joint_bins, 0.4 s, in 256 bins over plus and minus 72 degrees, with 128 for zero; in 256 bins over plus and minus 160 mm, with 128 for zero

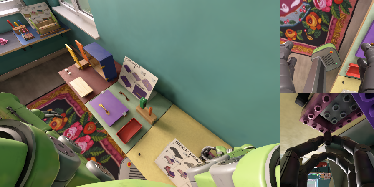R joints 70 1 35 34 146 130 -116, 223 -432 82, 2 59 -81, -100 4 0, 10, tips 18 -11 146, 18 15 146, -18 6 143, -18 -6 143. L joints 62 -23 86 47 56 -143 148, 269 550 328, 0 0 -100, 90 -44 0, 126, tips 18 74 147, 18 -74 147, -18 -74 147, -18 74 147. Torso joints 835. Base. Camera 103 5 955, 56 4 -82, 8 -100 0

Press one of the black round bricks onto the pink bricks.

128 129 127 128 129 127 129 0 128 128 128 128 128 128 128 128 128 128 128 128 128 128 128 128 128 128 128 255 128 128 128 128 128 128 128 128 128 128 128 128 128 128 128 128
